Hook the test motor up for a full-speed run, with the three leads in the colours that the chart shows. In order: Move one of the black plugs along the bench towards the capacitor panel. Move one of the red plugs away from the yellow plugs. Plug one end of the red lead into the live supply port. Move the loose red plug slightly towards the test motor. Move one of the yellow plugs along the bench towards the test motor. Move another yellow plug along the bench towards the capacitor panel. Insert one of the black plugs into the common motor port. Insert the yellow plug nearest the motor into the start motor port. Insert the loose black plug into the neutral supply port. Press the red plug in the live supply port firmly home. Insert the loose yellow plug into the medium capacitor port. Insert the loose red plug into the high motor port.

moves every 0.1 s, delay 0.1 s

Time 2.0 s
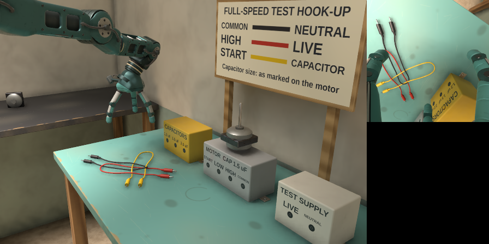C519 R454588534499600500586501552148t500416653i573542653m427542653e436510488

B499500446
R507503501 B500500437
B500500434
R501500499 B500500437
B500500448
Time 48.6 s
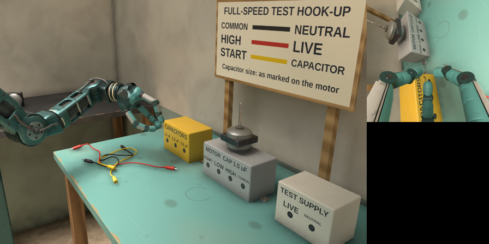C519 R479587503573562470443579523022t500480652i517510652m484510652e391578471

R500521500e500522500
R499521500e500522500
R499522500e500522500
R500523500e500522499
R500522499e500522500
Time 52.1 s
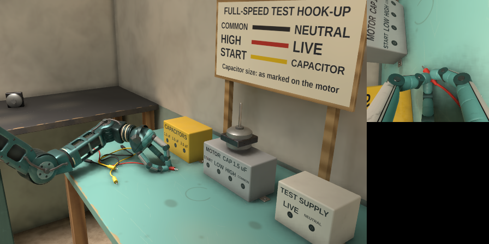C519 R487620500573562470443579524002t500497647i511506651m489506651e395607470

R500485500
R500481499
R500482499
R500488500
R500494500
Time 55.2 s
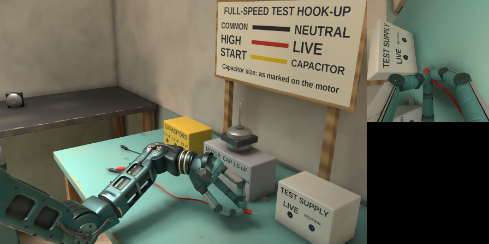C519 R535612426573562470443579524002t500497647i511506651m489506651e444606397

hold
R502500499500494502500
R503500500500487503500
R504499500500480504500
R504499499500476504500
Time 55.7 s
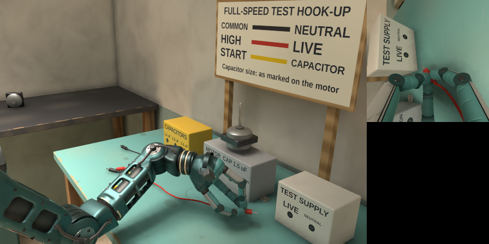C519 R536612427573564476439577519002t500497647i511506651m489506651e443608395

R504499498500474503500
R503499498500473501500
R502499499501474499500
R502500499502475498500
R501501499502478497500
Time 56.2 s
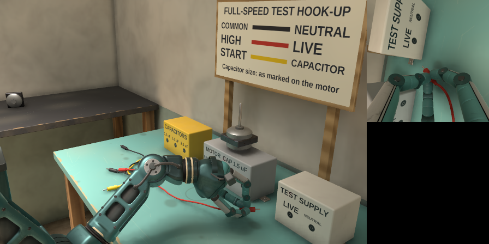C519 R538611427574566509434575490002t500497647i511506651m489506651e440616381

R500501499502482497500
R499502500502487497500
R500501500502491497500
R500501500501495499500
R500500500
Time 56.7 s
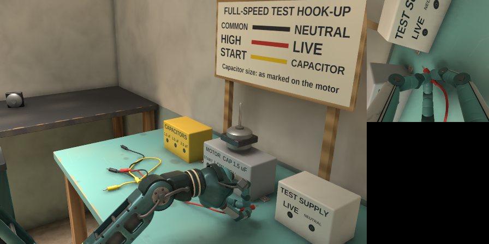C519 R538612427572562532444579474002t500497647i511506651m489506651e437620372

R500500501500499500500
hold
hold
R500497500499504499500
R501493499498508498500
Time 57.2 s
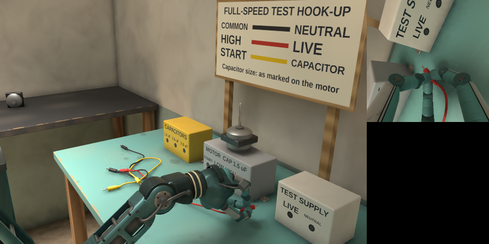C519 R538612428571562534445579473002t500497647i511506651m489506651e437620371

R502490497499511495500
R502488495501512491500
R502483494503511487500
R502477494505508484500
R504473494507502481500
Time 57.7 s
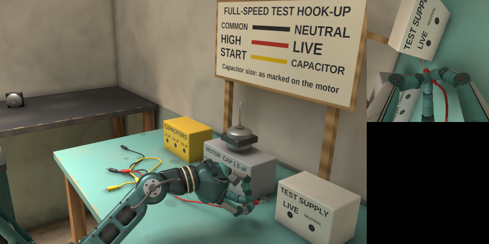C519 R539606425583552521450585483002t500497647i511506651m489506651e436620374

R505473494508496480500
R508480490507489484500
R511486487506484488500
R511493485504484493500
R510497485502485497500
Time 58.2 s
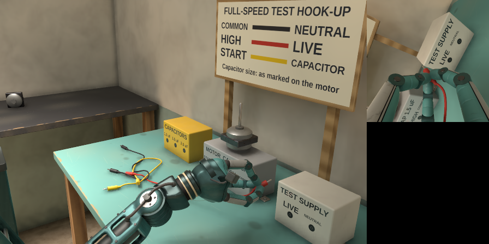C519 R543594422591523535478597492002t500497647i511506651m489506651e434621368

R509500485499484500500
R509504486496483503500
R508512489492484507500
R505520495489487512500
R503526499487493515500
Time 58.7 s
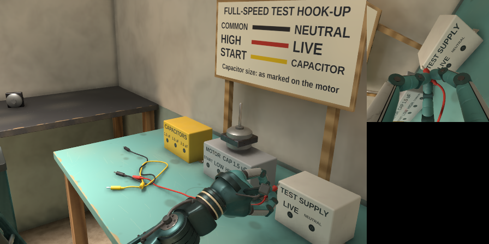C519 R548595415577527558480596482002t500498647i511506651m489506651e440620362

R503527499487499517500
R503524498489504516500
R505518497492508513500
R507513498495509509500
R510508501497507506500
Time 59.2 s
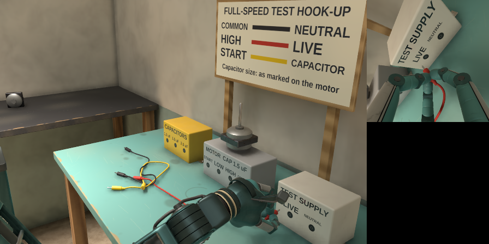C519 R549609414565557551456582464002t500498647i511506651m489506651e446618363

R509504503498505504500
hold
hold
hold
hold
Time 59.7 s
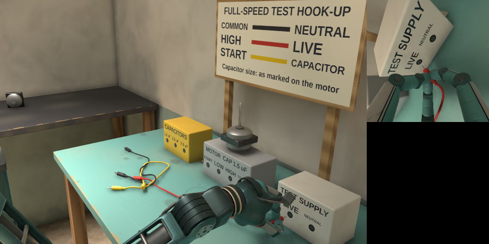C519 R552611415565563544448578465002t500498647i511506651m489506651e448616365

hold
R504500502500499499500
R508500504
R509500504499499500500
R507500504
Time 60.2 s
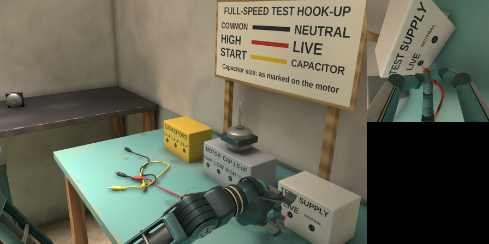C519 R554611415565562544449578465002t500498647i511506651m489506651e450615366

R506499504
R505499504
R505499503
R506500503
R505500503
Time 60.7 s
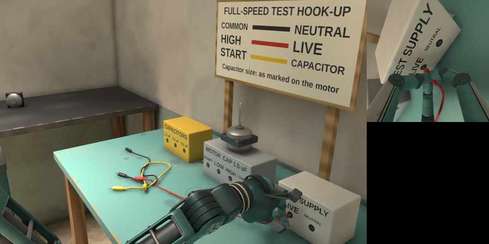C519 R557611417564563544448578464002t500498646i511506650m489506651e452614367

hold
hold
hold
R504500502t500509494i476486482m526485480
R506499503t500515489i469482474m532481472
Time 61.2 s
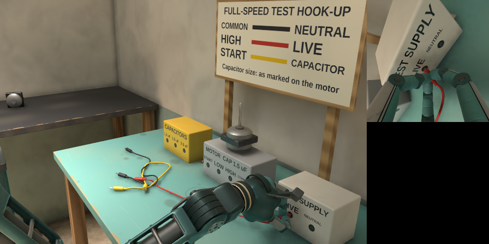C519 R557611418564563544448578464001t500498646i511506650m489506651e453613367

R507499504i469482473m532481471
R507499505
R508499505
R508499505
R507499505t500510492
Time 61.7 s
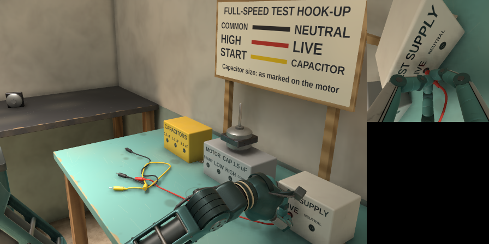C519 R559611418564563544448577464000t500502644i510506650m490506650e455612368

R507498504
R506498504
hold
hold
hold
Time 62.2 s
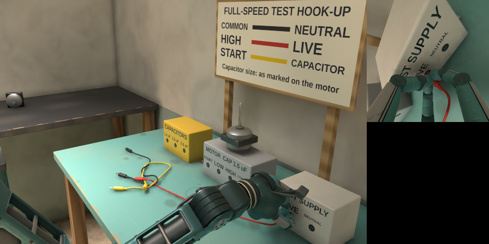C519 R560611419564563544448577464000t500502644i510506650m490506650e456611369

hold
hold
hold
hold
hold
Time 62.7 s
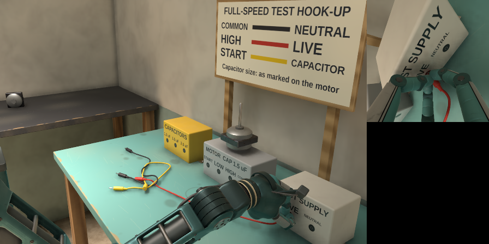C519 R560611420564563544448577464001t500502644i510506650m490506650e456611369

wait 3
R500499500t500508493i471483475m531482473
R499499499t500499500i481489487m520489486
Rt500484507i498499499m502499498
R498499498501500499500t500477509i508504502m492505502
R495501497502500497500i509505502m491505502
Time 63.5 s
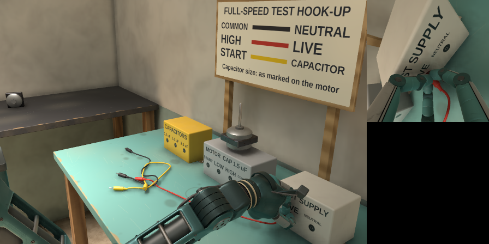C519 R560611420564563544449578464000t500500644i510506650m490506651e455611369

R492505495503501495500i510506502m490506502
R492505495504501494500t500490503i504502501m495503501
R491506494504501494500t500493502m499501500
R490505494504500494500t500499500
R490504494504501495500
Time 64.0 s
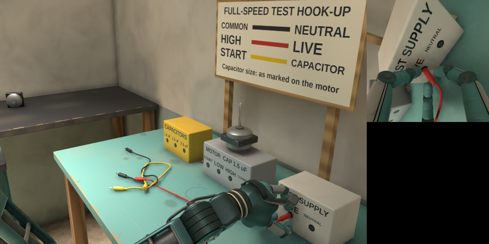C519 R557612417569555546455584469029t500477653i519511652m481511652e449616366

R494503495502501497500
Rt500501500
Rt500501500
hold
hold
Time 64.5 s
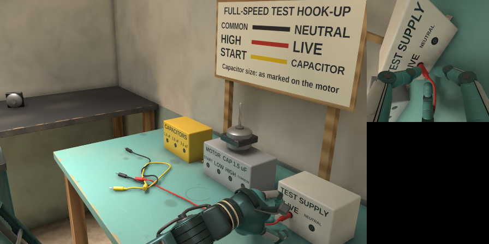C519 R554614415572550547458587472027t500479652i519511652m481511652e445618364

R501502501
R502504502501500500500t500503500i498499500m502499500
R501504502t500505500i496498500m504498500
hold
Rt500499500i496498500m504498500
